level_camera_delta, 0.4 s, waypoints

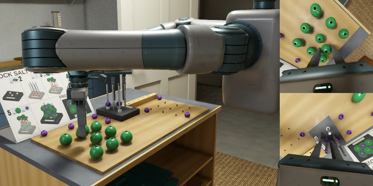R -110 404 1347, 0 100 0, -99 0 -11, 35. L -218 417 986, 0 100 0, 11 0 -99, 46. Base. Camera 502, -1 27 96, 100 2 0

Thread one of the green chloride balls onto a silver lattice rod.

R513408498500500500500 L518448589500500500496 B500500500
